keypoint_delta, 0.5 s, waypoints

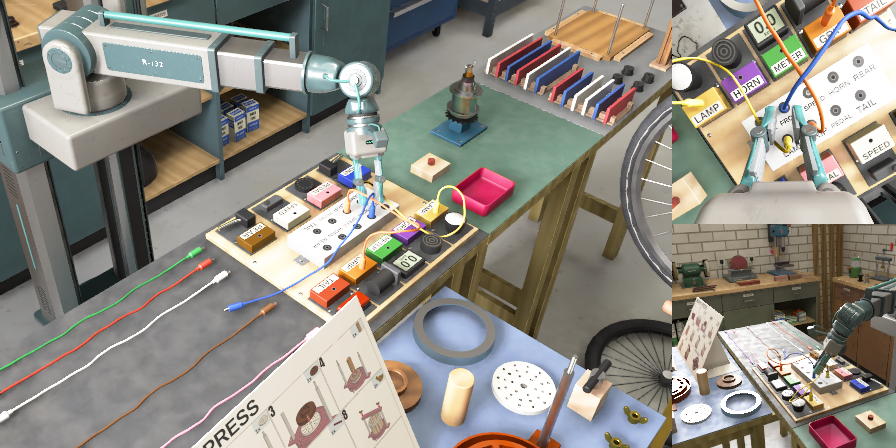R 109 878 1162, 14 88 -46, -95 -1 -32, 20. Camera 960, 3 63 77, 100 -5 0

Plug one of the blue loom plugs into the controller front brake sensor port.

R487421542499499499499499499
